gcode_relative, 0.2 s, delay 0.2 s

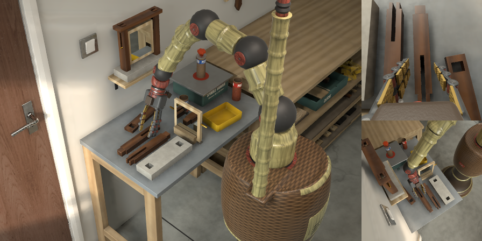R 652 -11 39, 2 42 -91, 100 -5 0, 58. Camera -521 1245 1485, 48 -61 -63, -79 -61 0

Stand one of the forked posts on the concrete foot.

G91 G1 X-0.3 Y0.1 Z-1.5
